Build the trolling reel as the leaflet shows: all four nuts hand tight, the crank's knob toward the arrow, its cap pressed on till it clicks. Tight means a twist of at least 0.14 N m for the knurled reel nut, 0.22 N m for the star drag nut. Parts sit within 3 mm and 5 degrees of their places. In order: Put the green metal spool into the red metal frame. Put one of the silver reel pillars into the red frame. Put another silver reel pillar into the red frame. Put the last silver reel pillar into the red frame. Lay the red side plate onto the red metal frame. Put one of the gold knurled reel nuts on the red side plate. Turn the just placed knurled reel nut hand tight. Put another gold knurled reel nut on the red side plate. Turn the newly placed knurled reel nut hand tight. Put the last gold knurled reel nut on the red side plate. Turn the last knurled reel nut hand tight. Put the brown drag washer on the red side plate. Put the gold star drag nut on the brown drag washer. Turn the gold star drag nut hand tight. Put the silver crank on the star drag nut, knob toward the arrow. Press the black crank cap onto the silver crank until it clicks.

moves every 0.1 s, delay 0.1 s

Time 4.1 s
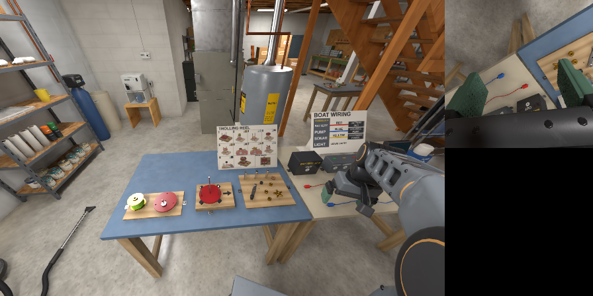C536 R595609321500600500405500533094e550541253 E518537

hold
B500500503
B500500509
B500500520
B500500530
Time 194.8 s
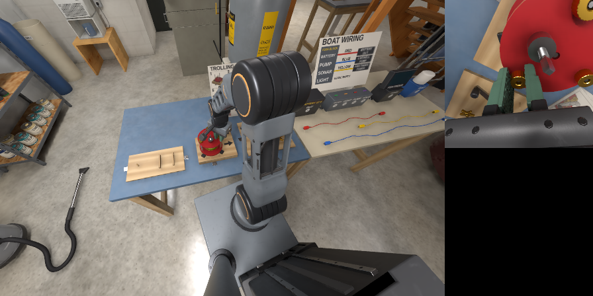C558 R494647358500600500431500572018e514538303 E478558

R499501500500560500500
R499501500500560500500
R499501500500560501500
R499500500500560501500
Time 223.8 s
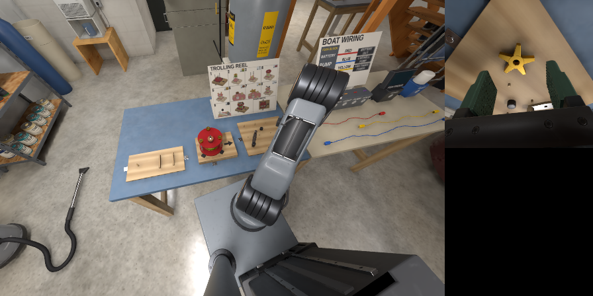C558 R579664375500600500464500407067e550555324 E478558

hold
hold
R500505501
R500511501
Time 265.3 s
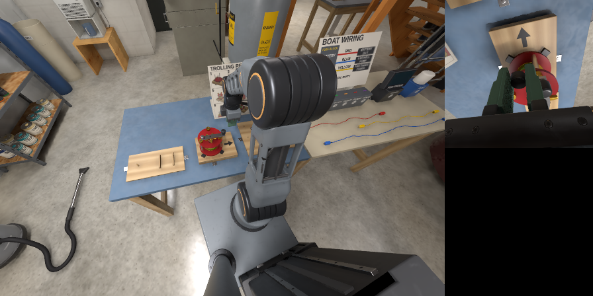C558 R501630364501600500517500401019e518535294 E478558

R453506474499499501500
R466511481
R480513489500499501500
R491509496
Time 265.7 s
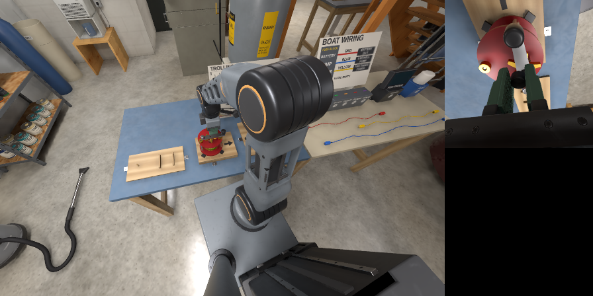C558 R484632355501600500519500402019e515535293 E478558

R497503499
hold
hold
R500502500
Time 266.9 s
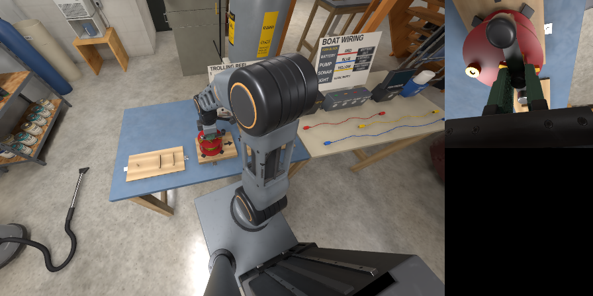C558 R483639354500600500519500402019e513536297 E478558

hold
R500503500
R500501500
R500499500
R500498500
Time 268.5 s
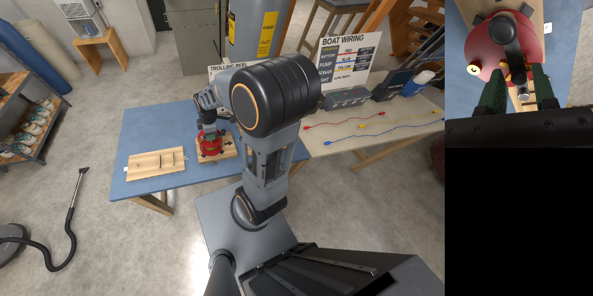C558 R483635354500600500519500402035e514535294 E478558

R502469496
R506465489
R511466479
R513473476
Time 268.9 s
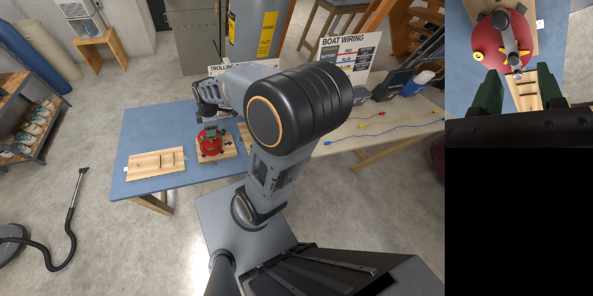C558 R485621349500600500519500402055e520533282 E478558

R511481481
R506490489
R502496495
hold
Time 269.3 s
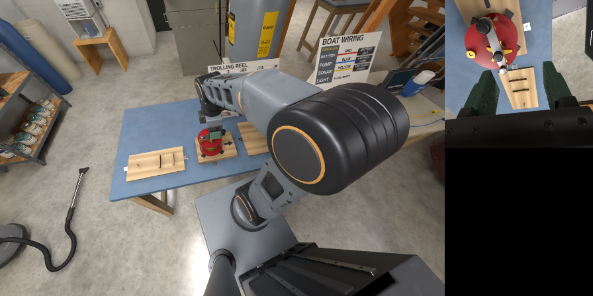C558 R488615343500600500519500402060e524533274 E478558

hold
hold
hold
hold
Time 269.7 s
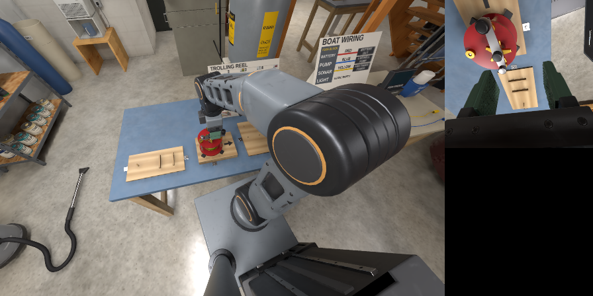C558 R488615343500600500519500402060e524533274 E478558

hold
hold
hold
hold
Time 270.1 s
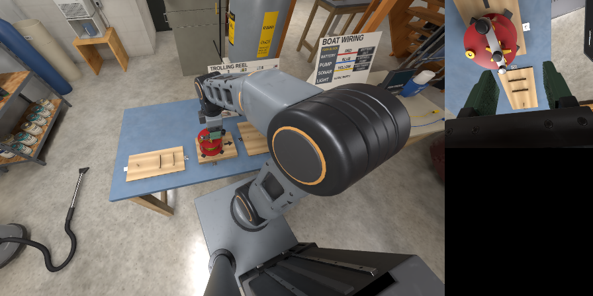C558 R488615343500600500519500402060e524533274 E478558

done
